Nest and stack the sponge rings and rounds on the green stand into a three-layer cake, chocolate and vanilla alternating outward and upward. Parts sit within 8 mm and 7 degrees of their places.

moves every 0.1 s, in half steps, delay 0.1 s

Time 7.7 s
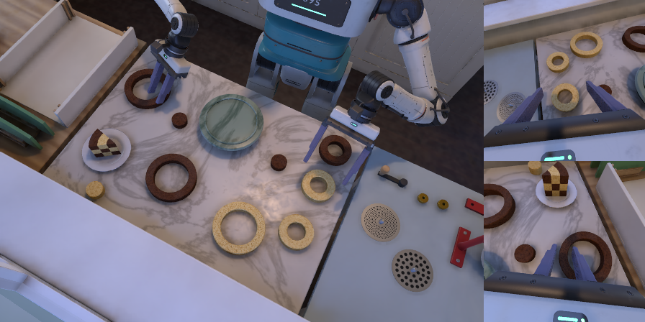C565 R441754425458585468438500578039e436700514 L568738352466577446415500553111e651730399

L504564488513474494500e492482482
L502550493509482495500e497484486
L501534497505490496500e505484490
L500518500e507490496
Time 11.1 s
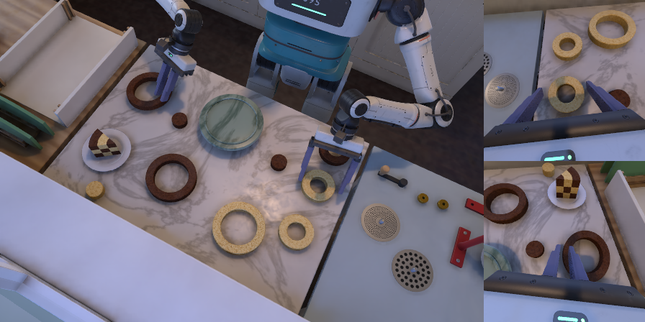C565 R448749422462585463430500572021e436702512 L569754350482584449406500534111e650725395

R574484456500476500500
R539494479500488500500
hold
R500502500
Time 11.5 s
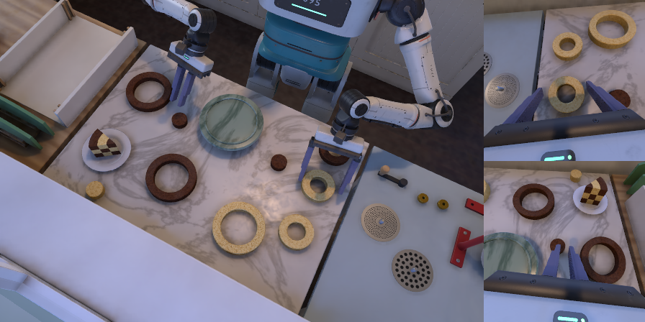C565 R461746415467585459421500561021e437710499 L569754349482584449406500534111e650725395

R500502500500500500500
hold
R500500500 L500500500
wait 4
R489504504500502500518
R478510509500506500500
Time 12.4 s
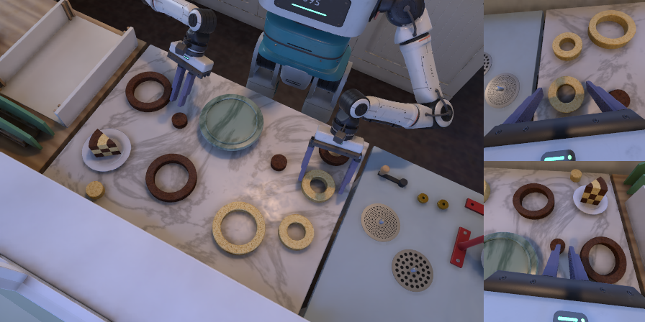C565 R460746415468585459421500561021e437710499 L569754350482584449406500534111e650725395

R462518519500514500500
R449522523500520500500
R445524525500520500500
R449524523500518500500
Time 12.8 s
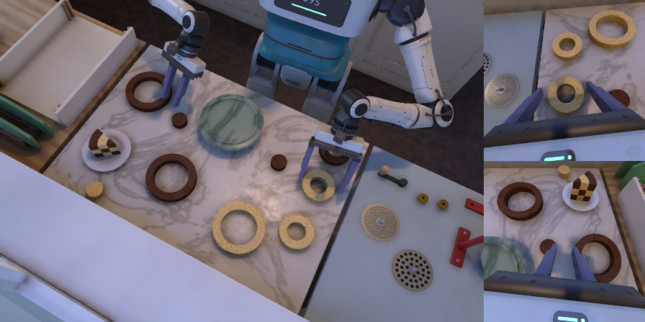C565 R452750418464585462427500569039e437707506 L569754350482584449406500534111e650725395

R460518520500514500500
R475510513500508500500
R487506506500504500500
R494502502
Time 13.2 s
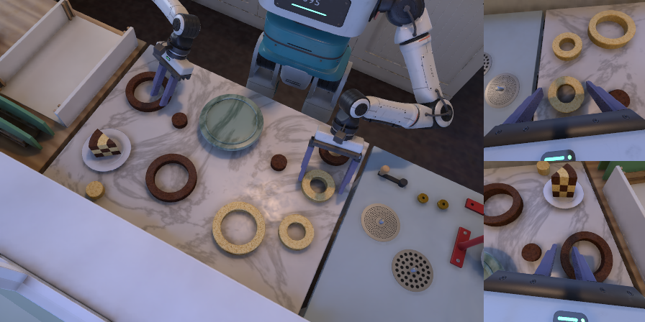C565 R444754422460585466435500576039e436703512 L569754350482584449406500534111e650725395

hold
hold
R502508499500500500494
R503518501
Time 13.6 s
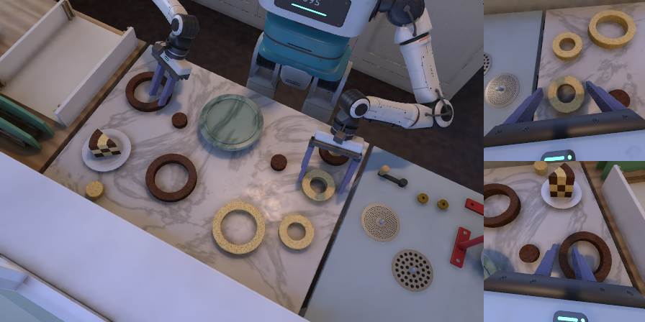C565 R443754423460585466436500576039e436703512 L569754350482584449406500534111e650725395

R501526502
R500530500
R502526499
R500518500
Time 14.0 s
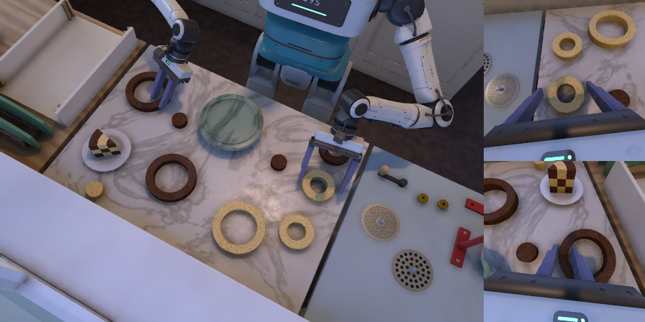C565 R443759423460585466436500577033e437705513 L569754350482584449406500534111e650725395

R500508500
R500504500500500500491
hold
hold
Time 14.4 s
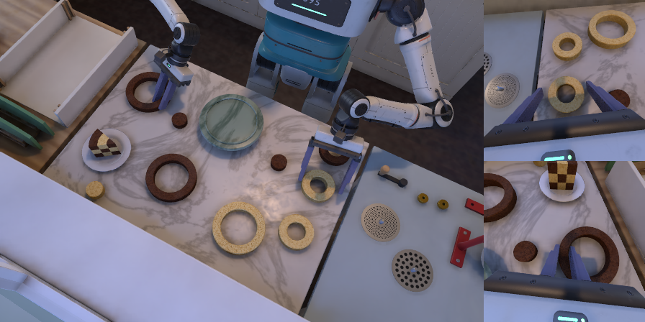C565 R443762423460585466436500576025e437705513 L569754350482584449406500534111e650725395

R500502500500500500495
hold
hold
hold
hold
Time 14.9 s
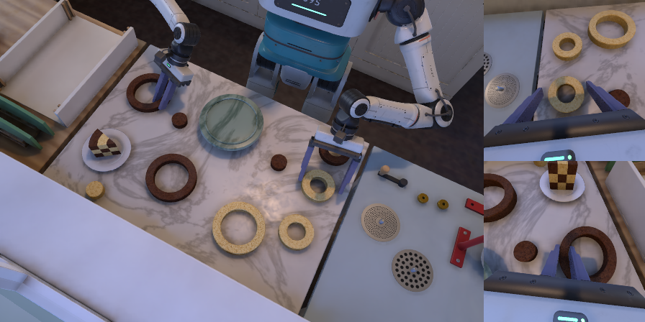C565 R443762423460585466436500576024e437705513 L569754350482584449406500534111e650725395

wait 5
R500492500
R502480499
R507462496500496500500
R519450494500490500500
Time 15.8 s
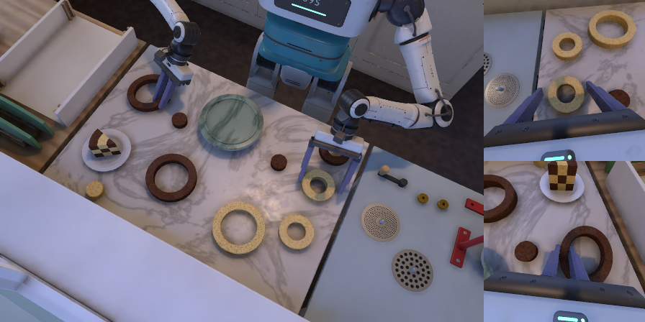C565 R443760423460585466436500577022e437705513 L569754350482584449406500534111e650725395

R546448485500482500500
R568452477500478500500
R585464472500474500500
R593476469500472500500
